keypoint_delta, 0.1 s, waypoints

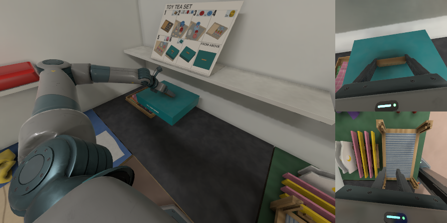R 515 396 -55, -2 100 2, -77 0 -64, 37. L 0 438 686, 48 70 52, 73 0 -68, 100. Base. Head 38 42. Camera 1378, 0 67 74, 100 0 0

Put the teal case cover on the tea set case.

R501500500499501499500500499 L441499555493500502511499492 B500500500 E495501
